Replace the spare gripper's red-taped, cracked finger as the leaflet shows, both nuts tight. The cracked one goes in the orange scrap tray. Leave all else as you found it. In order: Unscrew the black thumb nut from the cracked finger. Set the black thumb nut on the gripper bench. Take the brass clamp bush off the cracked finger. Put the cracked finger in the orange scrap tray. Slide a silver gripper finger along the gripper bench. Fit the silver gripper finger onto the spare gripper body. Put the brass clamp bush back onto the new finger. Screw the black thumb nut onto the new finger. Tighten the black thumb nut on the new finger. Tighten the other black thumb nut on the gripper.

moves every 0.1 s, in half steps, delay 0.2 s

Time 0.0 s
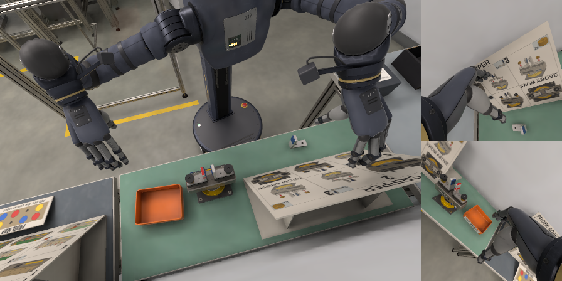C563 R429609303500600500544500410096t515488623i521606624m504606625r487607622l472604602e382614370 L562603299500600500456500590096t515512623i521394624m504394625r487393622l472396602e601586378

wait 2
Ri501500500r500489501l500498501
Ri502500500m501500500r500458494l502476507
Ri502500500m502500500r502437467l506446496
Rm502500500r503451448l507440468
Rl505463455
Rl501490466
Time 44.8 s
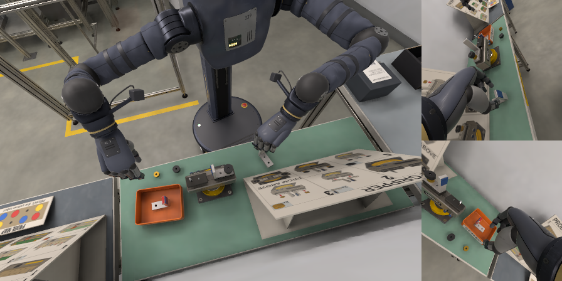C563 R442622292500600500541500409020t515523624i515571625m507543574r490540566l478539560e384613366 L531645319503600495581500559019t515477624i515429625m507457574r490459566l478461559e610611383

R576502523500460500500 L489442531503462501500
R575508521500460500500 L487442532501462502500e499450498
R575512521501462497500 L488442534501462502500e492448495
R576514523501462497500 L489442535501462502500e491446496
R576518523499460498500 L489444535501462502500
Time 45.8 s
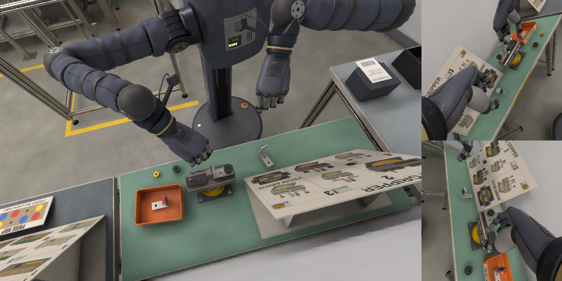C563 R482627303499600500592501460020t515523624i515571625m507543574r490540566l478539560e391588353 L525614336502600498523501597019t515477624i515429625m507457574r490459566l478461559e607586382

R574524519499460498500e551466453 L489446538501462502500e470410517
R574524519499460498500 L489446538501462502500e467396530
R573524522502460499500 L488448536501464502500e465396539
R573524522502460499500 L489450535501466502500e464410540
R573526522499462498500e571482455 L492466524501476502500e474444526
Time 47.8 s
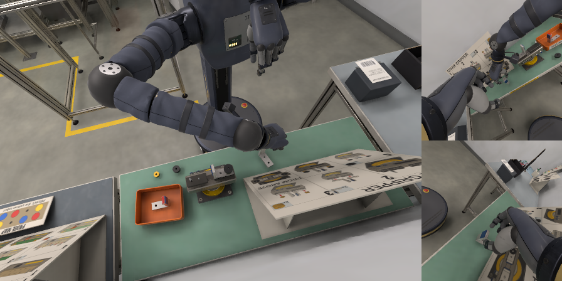C563 R531647317500600500586500551020t515523624i515571625m507543574r490540566l478539560e439577322 L521594350500600500475500597019t515477624i515429625m507457574r490459566l478461559e594552390

R501522502e511498498
R500516500t500504500i500495500e504500500 L501500502
R499506498t500504500i500495500
Rt499504500i500495500
Rt499500500i500498500
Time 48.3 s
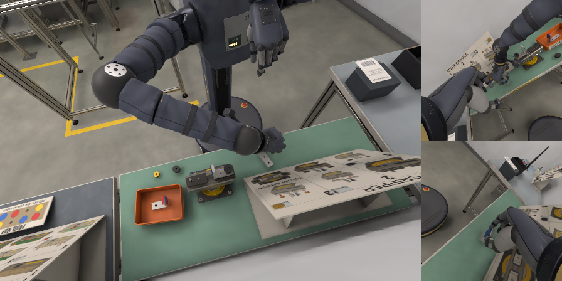C563 R532653317500600500586500551012t516527624i515565626m507543574r490540566l478539560e441577322 L521594350500600500475500597019t515477624i515429625m507457574r490459566l478461559e594552390

Rt500507498i501491497m500500499r500500499l501500499
R500492500500502500500t501515495i502484494m500500497r500500497l501500497
R500480500500504500500t502520493i503481493
R497460499499516498500m500500497r500500497l501500497
R492446498499530498500t502520494i503482494m500500497r500500497l501500497
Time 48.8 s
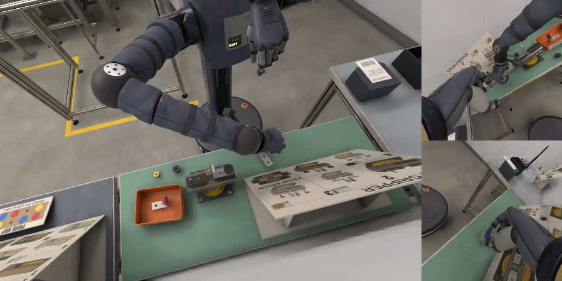C563 R531652317500600500586500551009t515529624i515562625m507544572r490540564l479539558e441577322 L521594350500600500475500597019t515477624i515429625m507457574r490459566l478461559e594552390

R486438492499538498500m500500497r500500497
R479440490498538501500m500500497r500500497l500500498
R474442486498538501500
R473444484500540500500t502519494i503481493m500500497r500501497l500501498
R469446482498540501500e463464538
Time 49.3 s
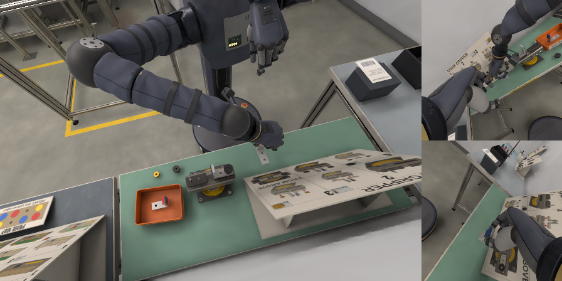C563 R528638316500600499597500524009t515530624i515563625m507544567r490540560l479539554e434567328 L521594351500600500475500597019t515477624i515429625m507457574r490459566l478461559e594552391

R467448481498540501500m500500497e464466540
R464450478497540499500m500501498r499501499l500501499e467462542
R463452479497538499500e474458545
R461456480498538501500
R462456477498540501500m500500499r500501499l500501499
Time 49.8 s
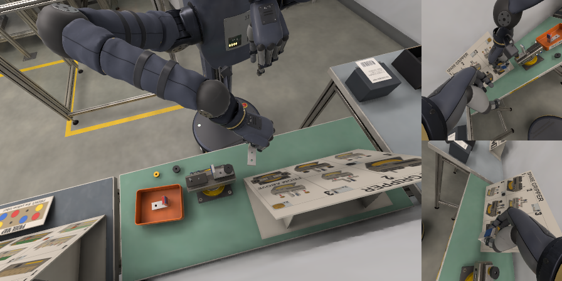C563 R519624310500600497599499487009t515530624i515563625m507544564r490541557l479541552e424556338 L521594350500600500475500597019t515477624i515429625m507457574r490459566l478461559e594552391

R460458474499540503500
R458460475499538503500
R455464474498538501500e480484536
R452466473498540501500e481488533
R451470472499540503500e482492528
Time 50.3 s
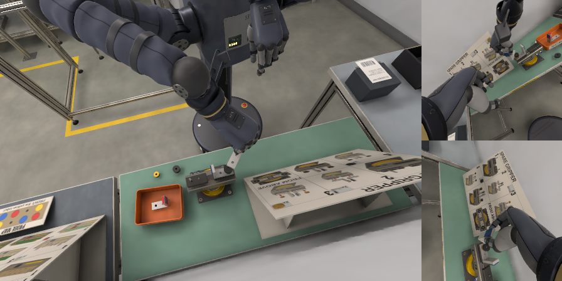C563 R509614304499600497590500456009t515530624i515563625m507545563r490542556l478542551e419547351 L521594351500600500475500597019t515477624i515429625m507457574r490459566l478461559e594552390

R450472470499540503500e484492524
R449482468498540501500e488492522
R449488468497538502500e486498516
R450504470499538503500e492500510
R451520472499540503500e499498506
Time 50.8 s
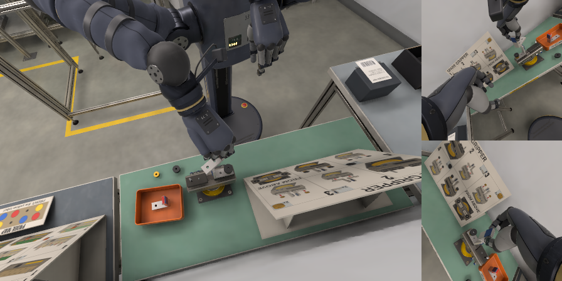C563 R494606295497600497565500424009t515530624i515563625m507545563r490542556l478542551e414545358 L521594351500600500475500597019t515477624i515429625m507457574r490459566l478461559e594552390

R462536477499540503500e501504494
R473550484499538503500e503512482
R486552490499534503500e512508478
R495542496498526501500e516502480
R500524500498516501500e510502486
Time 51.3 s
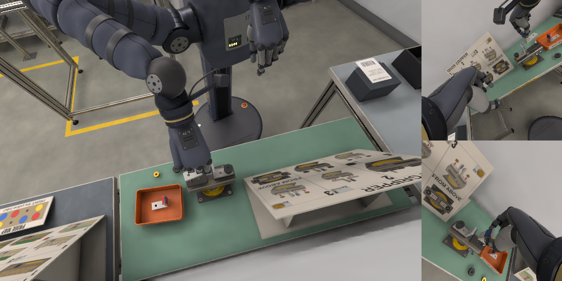C563 R484613290495600498538500407009t515530624i515563625m507545563r490542556l478542551e412546357 L521594351500600500475500597019t515477624i515429625m507457574r490459566l478461559e594552391

hold
hold
hold
R504506500499498506500e507500493
R508514502498498508500e510502486
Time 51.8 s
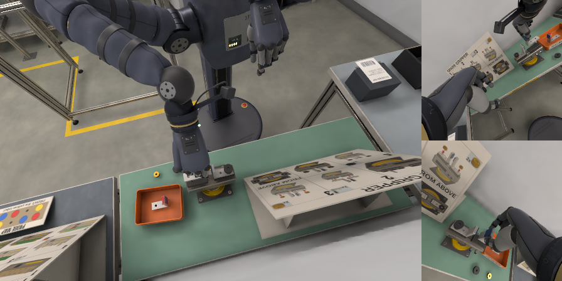C563 R484619289494600498525500403009t515530624i515563625m507545563r490542556l478542551e414547354 L521594351500600500475500597019t515477624i515429625m507457574r490459566l478461559e594552390

R506516501497498507500e505508485
R501514502e497512488
R498514501e496512490
R498516501
R500516500
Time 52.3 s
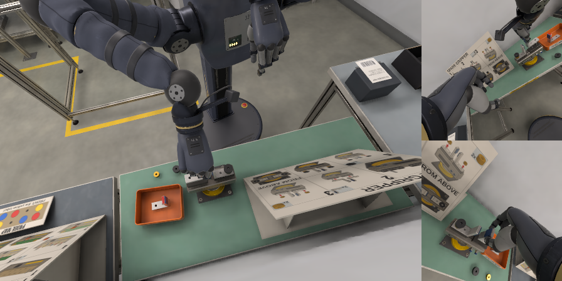C563 R484623289489599496526499404009t515530624i515563625m507545563r490542556l478542551e415548352 L521594350500600500475500597019t515477624i515429625m507457574r490459566l478461559e594552390

R503516501
R501518502
R500516500
R497512499
R497510499
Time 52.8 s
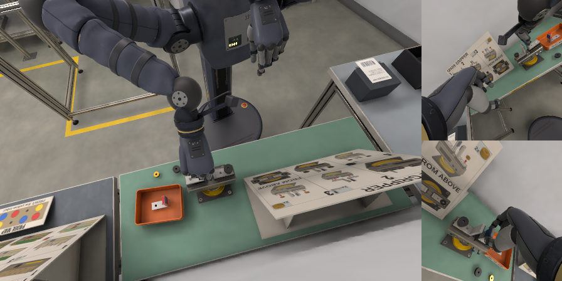C563 R484627289489599497526499404009t515530624i515563625m507545563r490542556l478542551e416550350 L521594351500600500475500597019t515477624i515429625m507457574r490459566l478461559e594552390

R498508501
R500506500
hold
hold
hold
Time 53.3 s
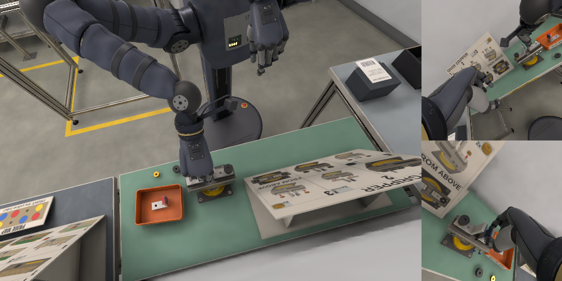C563 R484630289490599496526499404009t515530624i515563625m507545563r490542556l478542551e416551349 L521594351500600500475500597019t515477624i515429625m507457574r490459566l478461559e594552390

Rt501510497i502490497
Rt500501500i500499500
Rt500499500i500501500
Rt500498500i500503500
Rt500497500i500503500
Rt500494500i500506500m500499503r500499502l500499501
Rt500495500m500499506r500497503l501497503
Rt500497500m499500507r500499506l500499504
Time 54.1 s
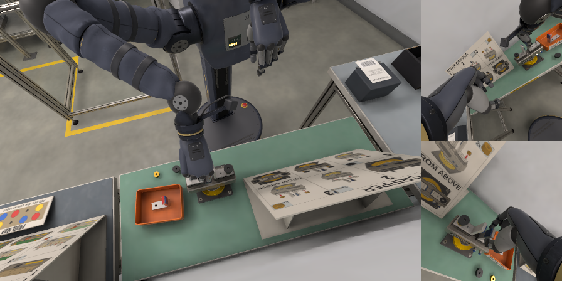C563 R484630289490599497526499404015t515526624i515567625m507545563r490542556l478542551e416551349 L521594351500600500475500597019t515477624i515429625m507457574r490459566l478461559e594552390

Rm499500506r500500504l500499503
Rm500500505r500500503l500501504
R498490501501502497500m500500502r500500502l501499504
R496474500502502492500m500500502r500500502l501499504
R492458498504502488500m500500502r500500502
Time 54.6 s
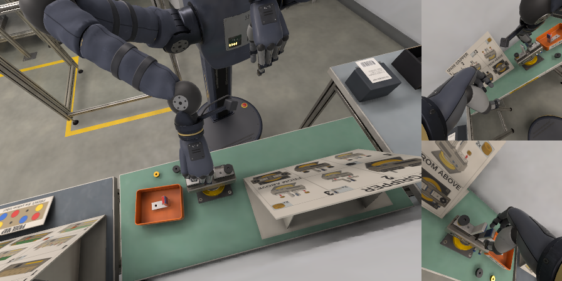C563 R484630289490599497526499404020t515522624i515572625m506543572r490540562l478540556e416551349 L521594351500600500475500597019t515477624i515429625m507457574r490459566l478461559e594552390

R491450496505502485500r500500502
R493458500504500488500r500500502
hold
R500496500
R502500499
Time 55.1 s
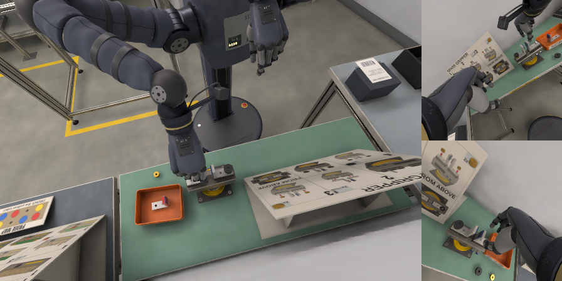C563 R482620289500600500525500403020t515522624i515572625m506543574r490540566l479539560e409553353 L521594351500600500475500597019t515477624i515429625m507457574r490459566l478461559e594552390

hold
Rt500499500i500502500m500500501
Rt500492502i501510502m499501512
Rt500480502i502521502m498511532
Rt500472499i505525499m497537546
Rt500475497i507521497m498557536
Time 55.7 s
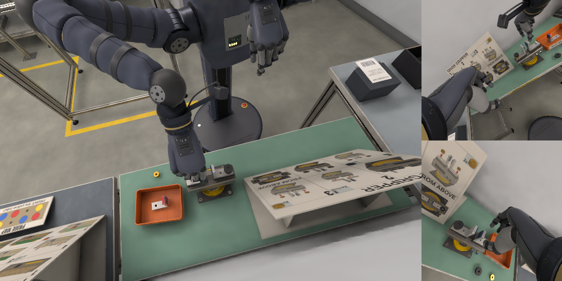C563 R483620289500600500525500403024t515520625i515575626m506543578r490540566l479539560e408553353 L521594351500600500475500597019t515477624i515429625m507457574r490459566l478461559e594552390

Ri506513497m502545516
Rm503528502
hold
hold
R476510499500514500500t500508501i500492501m500489500 L514500508
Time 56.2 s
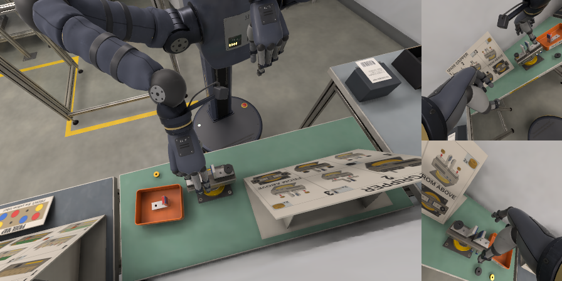C563 R483620289500600500525500403096t515488623i523605625m506601626r490540566l479539560e408553353 L521594351500600500475500597019t515477624i515429625m507457574r490459566l478461559e594552390

R452520500500528500500t500514501i500488501 L527500513
R441530504500534500500t500515501i500490500m500489500 L534500516e532494527
R440536507500536500500t500512500i500495498m500488500 L529500515e525482536
R440542510500538500500t500513500i500492499m500488500 L517498508e514484526
R443546510500538500500t500513500i500489500m500488500
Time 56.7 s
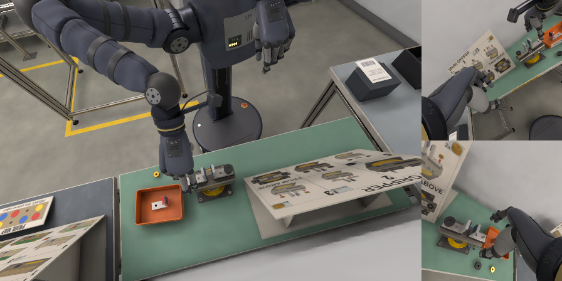C563 R475623289500600500509500400077t515501624i523593626m506594625r490540566l479539560e405555355 L526594353500600500475500597019t515477624i515429625m507457574r490459566l478461559e599552393

R445548511500536500500t500512500i500488500m500488500
R446548513501536502500t500510500i500488500m500488500
R446546515501536502500t500509500i500488500m500494500
R448546514501536502500t500502500i500493500m500494500
R449548516500536500500t500503500i500495500 L501500502
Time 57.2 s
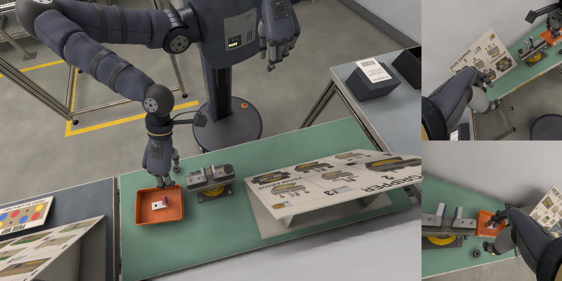C563 R459636292501600500475500403042t515519624i523578625m506574626r490540566l479539560e401560357 L528594354500600500475500597019t515477624i515429625m507457574r490459566l478461559e601550397

R448550514498538501500t500502499i500499499m500497499
R448550514499538503500t501508498i500496499m500496498r500500498l500501498 L500500500
R449550516501536502500t500502500i500499500m500499500r499500500l500501500
R453546516500534500500t501506499i500497500m500497499r500500499l500500499e496516493
R461540513500530500500t501510498i500495499m500495499r500500497l500500497
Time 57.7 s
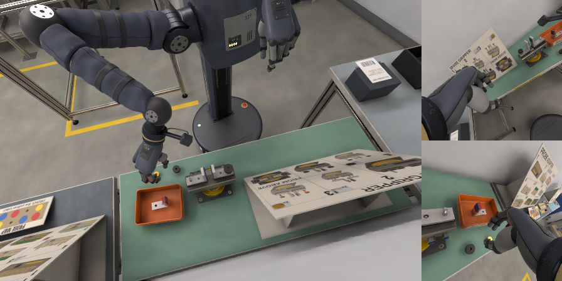C563 R445649296500600500444500417027t515526624i523569625m506567625r490540565l479539559e398565356 L528594354500600500475500597019t515477624i515429625m507457574r490459566l478461559e601550397

R477524508501518502500t500497501i500501501m500502501r500500501l500499501
Rl500500502
Rr500500502l500500502
Rr500500501
hold
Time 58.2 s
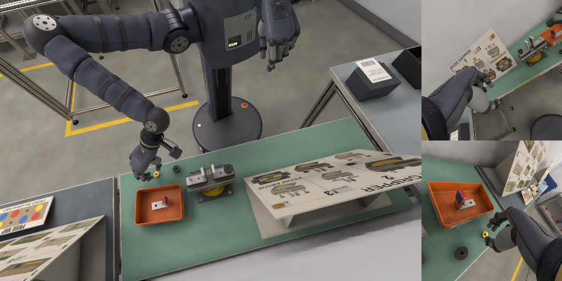C563 R437657298500600500428500430024t515528624i523568626m506567625r490540565l478539559e397569355 L528594354500600500475500597019t515477624i515429625m507457574r490459566l478461559e601550397

hold
R500516500
R500530500t500505500i500494500m500495500
R500534500t500506500i500493500
R499528498t500506500i500493500m500494500
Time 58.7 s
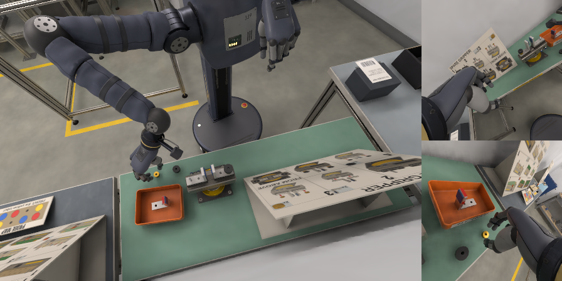C563 R437659298500600500428500430028t515526625i523568626m506568626r490540566l478539559e397569354 L528594354500600500475500597019t515477624i515429625m507457574r490459566l478461559e601550397

R498516501t500505500i500495500m500494500
R501504502t500503499i500497499m500498499
Rt500509497i500495498m500496498r500501498l501500499
Rt501514495i499493497m500494496r500500497l501500497
Rt501510497i499495498m500495498r500500497
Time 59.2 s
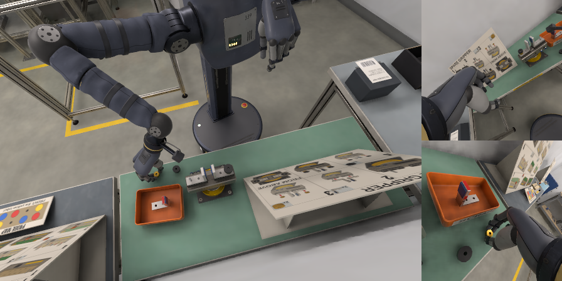C563 R437664298500600500428500430014t515532624i524560626m506562626r490540566l478539559e397573352 L528594354500600500475500597019t515477624i515429625m507457574r490459566l478461559e601550397

R500490500500498500500r500500497l501500497
R502478499500494500500r500500497
R511462495500484500500r500500497l501501498
R522452490500472500500r500500497l500500498
R529448486500466500500e502466522
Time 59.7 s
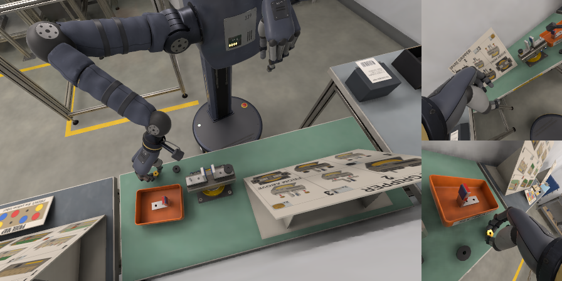C563 R437661298500600500431500428012t515533624i523559625m506561625r490540561l479539555e396572353 L528594354500600500475500597019t515477624i515429625m507457574r490459566l478461559e601550397

R533450484500464500500r500501497l500500498e505468518
R537450484500464500500e504474517
R540450481499464498500e502480515
R540452481499464498500r500501499l500501499
R541454483500462500500
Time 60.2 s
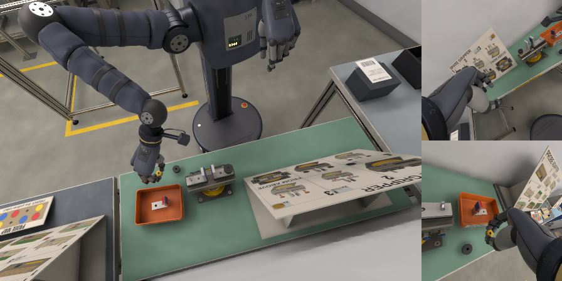C563 R446647294500600500456500410012t515533624i523559625m506561625r490541557l479540552e397564358 L528594354500600500475500597019t515477624i515429625m507457574r490459566l478461559e601550397

R544456484500462500500
R546458483500464500500r499501499l500501499
R547460484500464500500
R550464485499464498500
R552468486499464498500
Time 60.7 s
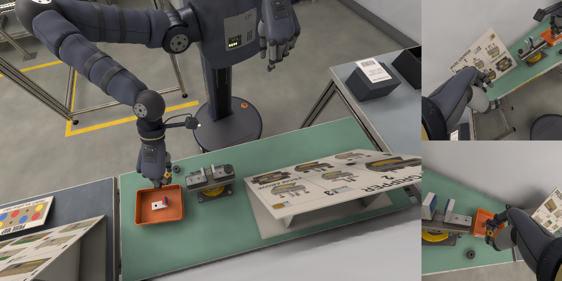C563 R457636289499600500489500401012t515533624i523559625m506561625r490542556l478541551e398560360 L528594354500600500475500597019t515477624i515429625m507457574r490459566l478461559e601550397

R555476489500464500500t501510497r500501500
R552488496500468500500
R543498501499474498500
R524502501499486498500t501509498
hold
